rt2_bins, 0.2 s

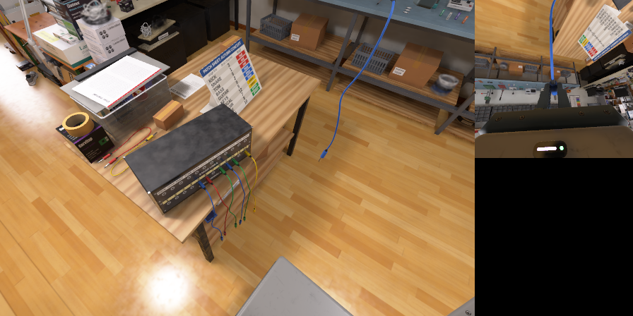R 620 329 1436, 61 37 -70, -51 86 1, 13. Base. Head 42 53. Camera -19 199 1614, 45 40 -80, 66 -75 0

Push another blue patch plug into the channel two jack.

0 128 129 128 128 128 128 255 105 127 139 128 128
